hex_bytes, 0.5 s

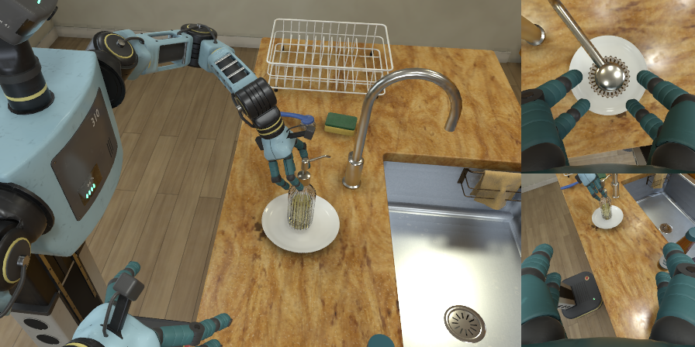R -109 493 258, 36 58 74, 87 8 -48, 112, tips 19 -66 131, 19 66 131, -19 66 131, -19 -66 131. L 81 744 723, 42 90 -12, -29 0 -96, 56, tips 19 37 131, 19 -35 131, -19 -29 130, -19 29 130. Camera 925, 0 71 70, 100 0 0

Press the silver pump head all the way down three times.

8008007FF8008008000008008008008008008008008008008008008009AD7E64E98008008008438008008008008008008007F07FB800810804
